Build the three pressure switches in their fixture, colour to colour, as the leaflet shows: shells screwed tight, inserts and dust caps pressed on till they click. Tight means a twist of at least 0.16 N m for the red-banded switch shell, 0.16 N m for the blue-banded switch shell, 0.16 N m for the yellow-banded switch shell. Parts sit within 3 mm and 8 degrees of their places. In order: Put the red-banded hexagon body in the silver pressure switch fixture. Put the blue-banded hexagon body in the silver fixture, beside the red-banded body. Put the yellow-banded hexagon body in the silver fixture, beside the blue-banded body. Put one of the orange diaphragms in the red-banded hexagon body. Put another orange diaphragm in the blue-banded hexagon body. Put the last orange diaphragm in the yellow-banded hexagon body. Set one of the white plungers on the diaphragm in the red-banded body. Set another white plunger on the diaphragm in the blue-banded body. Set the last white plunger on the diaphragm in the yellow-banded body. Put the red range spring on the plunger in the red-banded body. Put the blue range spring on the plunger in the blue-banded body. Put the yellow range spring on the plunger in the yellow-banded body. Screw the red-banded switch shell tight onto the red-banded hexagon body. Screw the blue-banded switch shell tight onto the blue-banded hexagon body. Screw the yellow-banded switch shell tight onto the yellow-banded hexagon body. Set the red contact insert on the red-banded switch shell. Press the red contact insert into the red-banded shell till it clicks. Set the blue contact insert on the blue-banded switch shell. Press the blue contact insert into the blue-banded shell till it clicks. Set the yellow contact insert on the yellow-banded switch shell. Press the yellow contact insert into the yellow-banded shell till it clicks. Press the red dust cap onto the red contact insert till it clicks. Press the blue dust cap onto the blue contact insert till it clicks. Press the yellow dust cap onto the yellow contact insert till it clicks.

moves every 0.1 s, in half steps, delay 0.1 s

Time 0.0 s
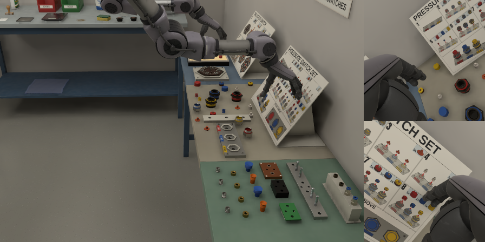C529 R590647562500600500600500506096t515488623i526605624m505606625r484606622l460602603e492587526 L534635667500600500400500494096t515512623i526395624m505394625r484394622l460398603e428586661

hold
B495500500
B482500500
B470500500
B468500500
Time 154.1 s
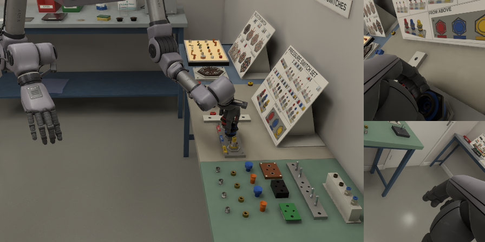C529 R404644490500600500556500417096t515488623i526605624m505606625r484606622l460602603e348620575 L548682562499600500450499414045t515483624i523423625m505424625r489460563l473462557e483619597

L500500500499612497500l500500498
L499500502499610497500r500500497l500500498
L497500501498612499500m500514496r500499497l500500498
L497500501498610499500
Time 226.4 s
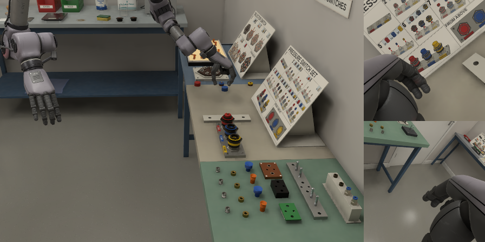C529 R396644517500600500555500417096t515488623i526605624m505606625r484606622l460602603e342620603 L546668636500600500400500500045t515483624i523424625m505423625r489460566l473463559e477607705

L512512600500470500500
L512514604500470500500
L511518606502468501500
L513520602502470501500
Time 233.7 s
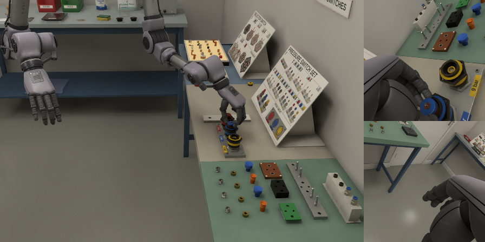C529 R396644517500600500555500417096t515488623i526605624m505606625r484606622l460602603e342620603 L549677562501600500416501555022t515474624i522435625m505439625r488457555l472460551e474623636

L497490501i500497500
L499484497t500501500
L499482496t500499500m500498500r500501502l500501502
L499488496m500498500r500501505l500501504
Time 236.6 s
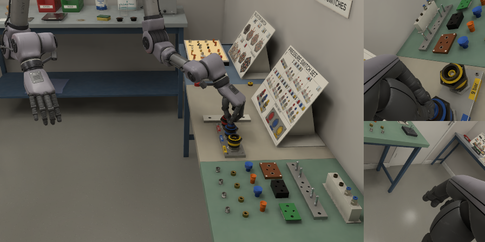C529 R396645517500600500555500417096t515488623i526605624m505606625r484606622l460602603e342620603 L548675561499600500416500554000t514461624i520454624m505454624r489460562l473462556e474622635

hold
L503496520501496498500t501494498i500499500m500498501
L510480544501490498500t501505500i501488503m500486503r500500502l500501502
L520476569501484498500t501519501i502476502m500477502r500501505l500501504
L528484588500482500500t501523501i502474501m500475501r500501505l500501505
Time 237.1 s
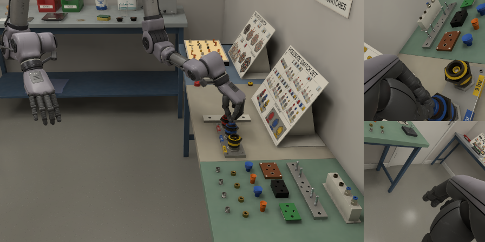C529 R396644517500600500555500417096t515488623i526605624m505606625r484606622l460602603e342620603 L549673566500600500414500551000t514460624i521450625m505450625r489459561l473461555e474623639

L532492602500482500500t500518500i502481499m500481499
L533496605500482500500
L534500607500482500500m500496500
L534502607500482500500
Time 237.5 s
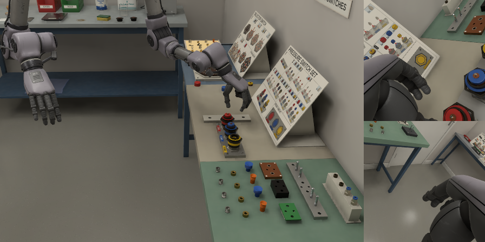C529 R396644517500600500555500417096t515488623i526605624m505606625r484606622l460602603e341620603 L555671587500600500408500539042t515482625i523425626m505424625r489460566l473462559e478624657

L534504607500482500500
L534506607500482500500
L533506605500484500500
L532506607502484501500
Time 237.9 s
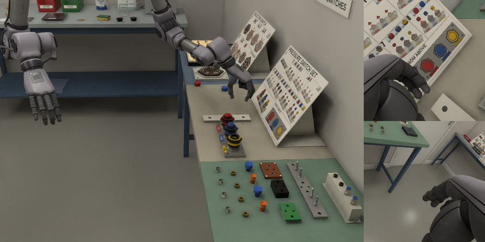C529 R396644517500600500555500417096t515488623i526605624m505606625r484606622l460602603e341620603 L562672610500600500403500526044t515483624i523424626m505423625r489460566l473462560e485619679

L533508605502482501500
L533510605501482498500
L533510605501482498500
L532510607500482500500
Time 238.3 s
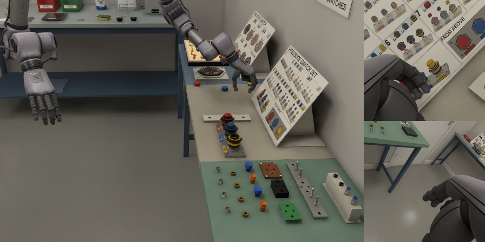C529 R396644517500600500555500417096t515488623i526605624m505606625r484606622l460602603e341620603 L570673633500600500401500513044t515483624i523424626m505423625r489460566l473462560e494606698

L533510605500482500500
L534512607500482500500
L533514605500482500500
L534514603502484501500
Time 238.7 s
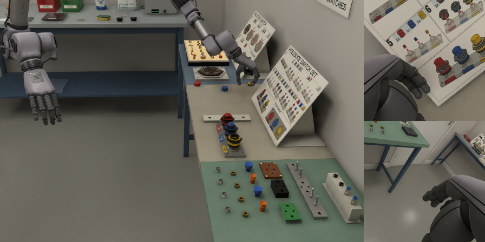C529 R396644517500600500555500417096t515488623i526605624m505606625r484606622l460602603e341620603 L577676656500600500400500500044t515483624i523424626m505423625r489460566l473462560e501591710

L532514607502482501500
L533516605501482498500
L531520604501482498500
L529522597500482500500
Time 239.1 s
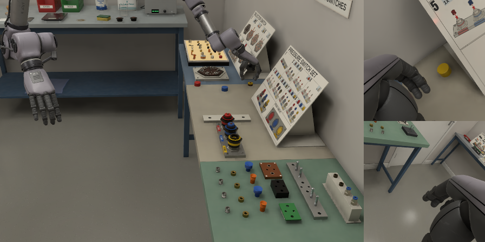C529 R396644517500600500555500417096t515488623i526605624m505606625r484606622l460602603e341620603 L583678676500600500401500488044t515483624i523424626m505423625r489460566l473462560e505583715

L525524581500484500500
L517526559501486498500
L508518531
hold
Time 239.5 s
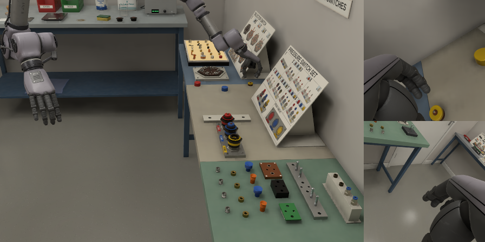C529 R396644517500600500555500417096t515488623i526605624m505606625r484606622l460602603e342620603 L589684696500600500403500475044t515483624i523424626m505423625r489460566l473462560e505585713

L502500501502500501500
hold
hold
L501512496t500497500i500502500m500502500
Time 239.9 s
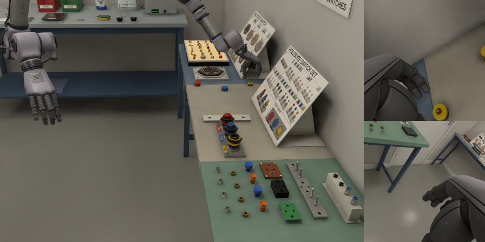C529 R396644517500600500555500417096t515488623i526605624m505606625r484606622l460602603e342620603 L589685698500600500403500474044t515483624i523424626m505423625r489460566l473462560e504586713

L502526494t500494500i499506500m500505500
L500534494498498499500m500505500
L501532498t500495500i499506500m500505500
L500526500t500496500i499506500m500505500
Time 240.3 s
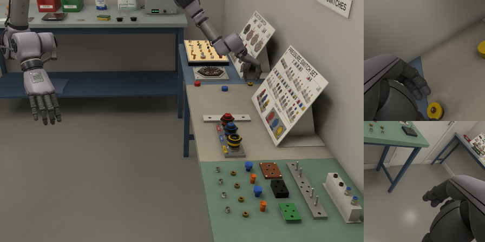C529 R396644517500600500555500417096t515488623i526605624m505606625r484606622l460602603e342620603 L590689697500600500403500474037t515479624i523427626m505426625r489460566l473462560e503592709

L501520498t500496500i499506500m500505500
L501510498t500496500i499506500m500505500
L500504500t500496500i499506500m500505500
Lt500496500i499506500m500505500
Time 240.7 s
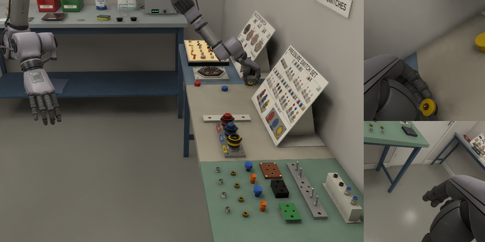C529 R396644517500600500555500416096t515488623i526605624m505606625r484606622l460602603e342620603 L590694697500600500404500473026t515474624i522435626m505433625r489460566l473462560e502597705

Lt500501500i500501500m500505500
Lm500503500
Lt501492498i500506498m500503498l500500499
L499494497500502500500t501484496i499509497m500504497r500500497l500500497
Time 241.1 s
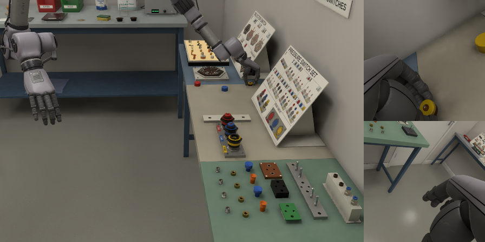C529 R396644517500600500555500417096t515488623i526605624m505606625r484606622l460602603e342620603 L590694697500600500404500473022t515475625i522437626m505438626r489460566l473462560e502597705

L496478486500508500500m500504498
L492464469500514500500r500500497
L485460442500518500500t502487497r500500497l500500498
L478464418500520500500t503485496i499509497m500506497l500500498
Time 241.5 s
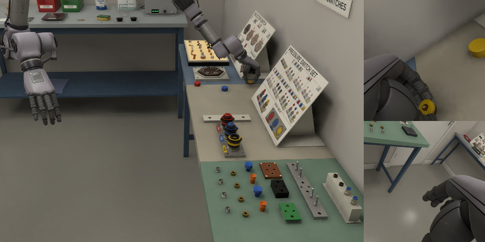C529 R396644517500600500555500417096t515488623i526605624m505606625r484606622l460602603e342620603 L589689693501600500402501479019t514472624i522439626m505437625r489460563l473462557e502592709

L473466401500522500500t503484495m500507497r500500497l500500498
L472472399499522502500t503482495i499510497r500499497l500500498
L473474395499522502500t502482495l500499498
L473478395499520502500r500499498l500499498
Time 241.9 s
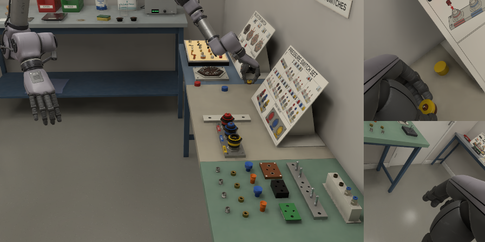C529 R396644517500600500555500417096t515488623i526605624m505606625r484606622l460602603e342620603 L584683676501600500400501492019t515472624i522439626m505438625r489460560l473462555e503589712

L471480395500522500500t502485496m500506498r500499498l500499498
L471482395500522500500t502488497i499508497m500505498l500499498
L473482397500522500500r500499499
L471482395497522501500r500499499l500499499
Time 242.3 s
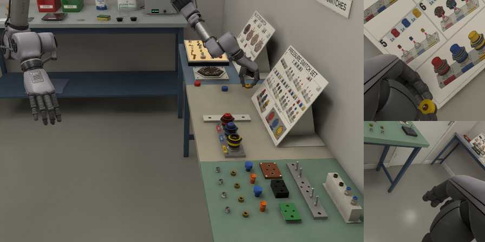C529 R396644517500600500555500416096t515488623i526605624m505606625r484606622l460602603e342620603 L578678651501600501400501510019t515472624i522439626m505438625r488458557l473461552e500596707

L472484393497522501500t501487497i499508498r500499499
L471486395500520500500
L472486393500520500500
L472488393500522500500
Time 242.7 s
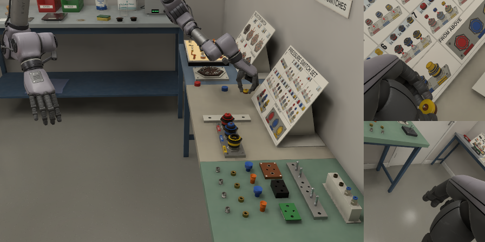C529 R396644517500600500555500416096t515488623i526605624m505606625r484606622l460602603e342620603 L572674628501600500403501526019t515472624i522439626m505438625r488457556l472460551e495608695

L473488395500522500500
L471490395499520502500
L470490392499520502500
L470490392500522500500
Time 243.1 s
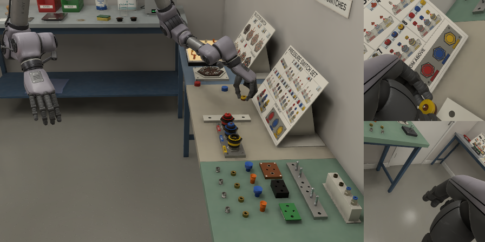C529 R396644517500600500555500416096t515488623i526605624m505606625r484606622l460602603e342620603 L566672605500600500409500541019t515472624i522439626m505438625r488457556l472460551e489618676

L471492395500522500500
L471494395498522499500
L472496393498520499500
L471498395500520500500
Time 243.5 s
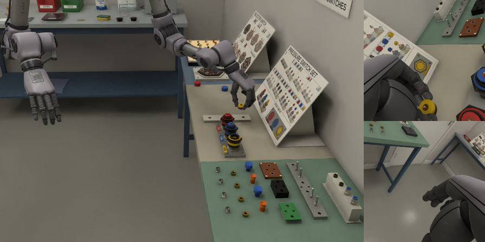C529 R396644517500600500555500416096t515488623i526605624m505606625r484606622l460602603e342620603 L560670585500600500415500553019t514472624i522439626m505438625r488457556l472460551e484623655

L471500395500520500500
L472502393500522500500
L473508401500522500500t502485496i499509497
L476516411498520499500t502483495i499510497m500506498
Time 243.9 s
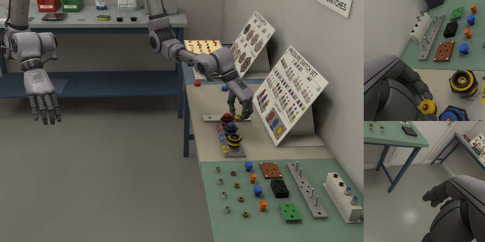C529 R396644517500600500555500416096t515488623i526605624m505606625r484606622l460602603e342620603 L554670558500600500426500568019t514472624i522439626m505438625r488457556l472460551e481621634

L481524434498516499500t503482495i499511497m500507498
L489528460500512500500
L495520483500508500500i499511496m500507497
L499506496
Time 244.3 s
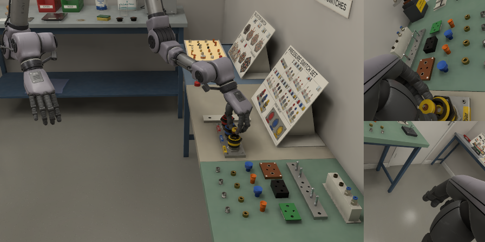C529 R396644517500600500555500416096t515488623i526605624m505606625r484606622l460602603e342620603 L550674544500600500435500576018t515472624i522439626m505438625r488457556l472460551e481617622

Lt502485496i499510497m500506498
Lt501487497i499508498m500504499
L500500500
L500504500i499509497
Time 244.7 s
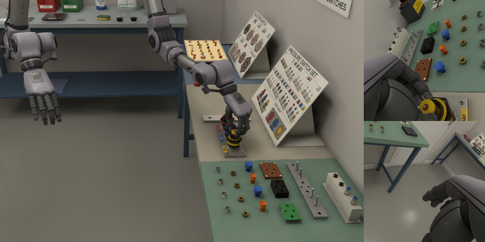C529 R396644517500600500555500417096t515488623i526605624m505606625r484606622l460602603e342620603 L549675543500600500437500577019t515472624i522439626m505438626r488457556l472460551e481617622

L498506499m500505498
L498508499
L500510500
L500508500
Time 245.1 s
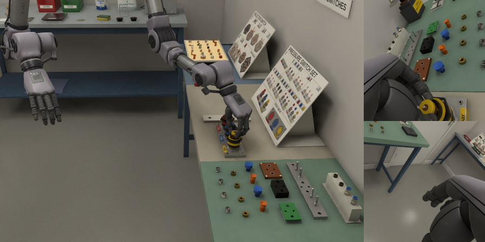C529 R396644517500600500555500417096t515488623i526605624m505606625r484606622l460602603e342620603 L549677543500600500436500577019t514472625i522439626m505438626r488457556l472460551e481617621

Lt503486496
Lt503484495m500505497
Lt503482495i499509497m500506497
Lt502486496i499507497m500505498
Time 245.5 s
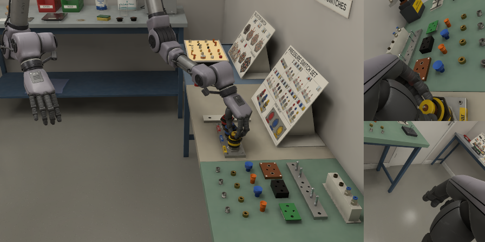C529 R396644517500600500555500417096t515488623i526605624m505606625r484606622l460602603e342620603 L549677542500600500436501577019t514472625i522440626m505438625r488457556l472460551e481617621

Lt500495499i500503499m500502500
L499504502500498500500t500501500i500499500m500500501
L499502502500500500500m500499500
L499504502502504501500t500501500i500499500m500498500
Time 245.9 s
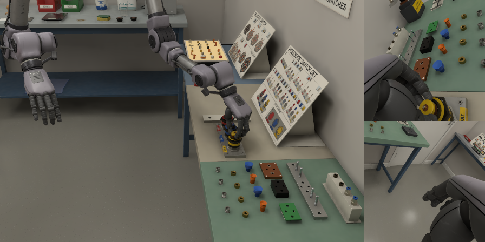C529 R396644517500600500555500417096t515488623i526605624m505606625r484606622l460602603e342620603 L549677542501600499436501577020t514474625i522439625m505438625r488457556l472460551e481617621

L499502502502502501500i500499500
Lt500503500i500497500m500495501
L500496500500498500500t500504500i501493500m500493501r500501503l500501502
L500490500t500502500i501492500m500492501r500501505l500501504
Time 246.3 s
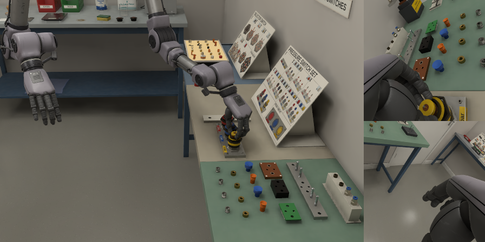C529 R396644517500600500555500417096t515488623i526605624m505606625r484606622l460602603e342620603 L549677543500600500437500578023t514475625i522437626m505437625r488457556l472460551e481617621

L500484500t500499500i500496500m500496500r500501505l500501505
L497484501t500497500m500500499r500501506l500501505
L497490501i500501500r500501505l500501504
Lr500501504l500501503
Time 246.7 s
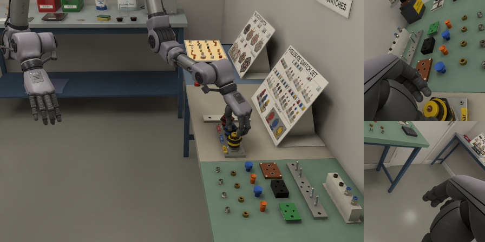C529 R396644517500600500555500417096t515488623i526605624m505606625r484606622l460602603e342620603 L549675543500600500436500577031t515476625i522430626m505430625r488459561l473462556e481617622

Lr500501503
Li500501500l500500501
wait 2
Lt500496500i500505500m500503501
Lt500494500i499506500m500504501
